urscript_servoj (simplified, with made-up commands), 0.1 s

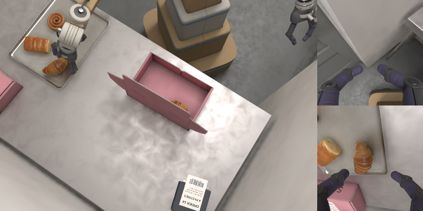R joints 1 25 43 91 -8 -96 -59, 237 -676 106, -6 -37 -93, 91 37 -21, 77, tips 0 -47 146, 0 46 146. L joints 10 8 -28 107 29 -82 91, 462 211 129, 55 0 -84, 1 -100 0, 26, tips 0 22 146, 0 -21 146. Torso joints 666. Base. Camera 786 -468 1360, -21 7 -98, 33 94 -1
right: servoj([0.0159, 0.4284, 0.7439, 1.5806, -0.1441, -1.6671, -1.0342])
right: rq_move(100)
right: set_thumb([0.000, -0.047, 0.146])
right: set_index([0.000, 0.046, 0.146])
left: servoj([0.1823, 0.1396, -0.4833, 1.8595, 0.4976, -1.4238, 1.5878])
left: rq_move(203)
left: set_thumb([0.000, 0.022, 0.146])
left: set_index([0.000, -0.021, 0.146])
set_torso([0.666])
set_base([0.000, 0.000, 0.0000])

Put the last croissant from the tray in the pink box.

right: servoj([0.0791, 0.5239, 0.7954, 1.3713, -0.1089, -1.6244, -1.0055])
right: rq_move(99)
right: set_index([0.000, 0.047, 0.146])
left: servoj([0.1815, 0.1393, -0.4814, 1.8598, 0.4969, -1.4236, 1.5869])
left: rq_move(202)
set_base([0.000, 0.000, 0.0002])
